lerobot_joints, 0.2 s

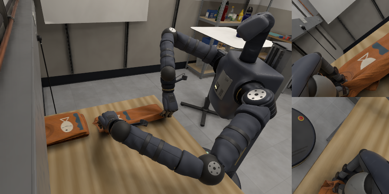R joints 107 12 -109 107 112 -55 -32, 374 42 44, 15 -29 -95, -43 84 -32, 0, tips 14 37 125, 21 50 126, 3 50 126, -13 47 122, -28 49 109. L joints 56 42 -46 75 105 -57 -52, 649 183 51, 18 -36 -92, -42 81 -40, 0, tips 15 -37 125, 21 -52 126, 4 -51 127, -12 -47 122, -28 -49 109. Torso joints 550. Base. Camera 545 794 637, -5 -83 -55, -99 0 11
{"right_j1.pos": 107.1, "right_j2.pos": 12.5, "right_j3.pos": -109.1, "right_j4.pos": 107.4, "right_j5.pos": 112.0, "right_j6.pos": -55.2, "right_j7.pos": -31.9, "right_grip.pos": 0, "right_thumb_x.pos": 13.6, "right_thumb_y.pos": 36.6, "right_thumb_z.pos": 125.1, "right_index_x.pos": 21.5, "right_index_y.pos": 49.8, "right_index_z.pos": 125.5, "right_middle_x.pos": 3.3, "right_middle_y.pos": 50.2, "right_middle_z.pos": 126.1, "right_ring_x.pos": -12.9, "right_ring_y.pos": 47.0, "right_ring_z.pos": 121.8, "right_little_x.pos": -27.9, "right_little_y.pos": 49.2, "right_little_z.pos": 109.2, "left_j1.pos": 56.1, "left_j2.pos": 42.1, "left_j3.pos": -46.4, "left_j4.pos": 74.9, "left_j5.pos": 105.2, "left_j6.pos": -57.0, "left_j7.pos": -52.1, "left_grip.pos": 0, "left_thumb_x.pos": 15.4, "left_thumb_y.pos": -36.9, "left_thumb_z.pos": 125.4, "left_index_x.pos": 21.5, "left_index_y.pos": -51.7, "left_index_z.pos": 126.1, "left_middle_x.pos": 4.5, "left_middle_y.pos": -51.2, "left_middle_z.pos": 126.8, "left_ring_x.pos": -12.2, "left_ring_y.pos": -47.3, "left_ring_z.pos": 122.1, "left_little_x.pos": -27.8, "left_little_y.pos": -48.9, "left_little_z.pos": 109.4, "t1.pos": 550.1, "forward.pos": 0.0, "left.pos": 0.0, "turn_left.pos": 0.0}

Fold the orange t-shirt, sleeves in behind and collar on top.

{"right_j1.pos": 105.9, "right_j2.pos": 11.6, "right_j3.pos": -109.6, "right_j4.pos": 107.2, "right_j5.pos": 111.3, "right_j6.pos": -53.1, "right_j7.pos": -31.4, "right_grip.pos": 0, "right_thumb_x.pos": 21.8, "right_thumb_y.pos": 84.3, "right_thumb_z.pos": 96.4, "right_index_x.pos": 17.8, "right_index_y.pos": 23.0, "right_index_z.pos": 110.6, "right_middle_x.pos": 5.6, "right_middle_y.pos": 34.4, "right_middle_z.pos": 117.1, "right_ring_x.pos": -12.8, "right_ring_y.pos": 47.6, "right_ring_z.pos": 121.6, "right_little_x.pos": -27.7, "right_little_y.pos": 49.8, "right_little_z.pos": 109.2, "left_j1.pos": 55.0, "left_j2.pos": 42.8, "left_j3.pos": -46.6, "left_j4.pos": 75.0, "left_j5.pos": 105.3, "left_j6.pos": -57.2, "left_j7.pos": -52.8, "left_grip.pos": 0, "left_thumb_x.pos": 21.9, "left_thumb_y.pos": -85.6, "left_thumb_z.pos": 96.5, "left_index_x.pos": 17.8, "left_index_y.pos": -22.6, "left_index_z.pos": 110.7, "left_middle_x.pos": 4.9, "left_middle_y.pos": -35.0, "left_middle_z.pos": 117.6, "left_ring_x.pos": -12.2, "left_ring_y.pos": -47.1, "left_ring_z.pos": 122.0, "left_little_x.pos": -27.8, "left_little_y.pos": -48.9, "left_little_z.pos": 109.4, "t1.pos": 548.8, "forward.pos": 0.0, "left.pos": 0.0, "turn_left.pos": 0.0}
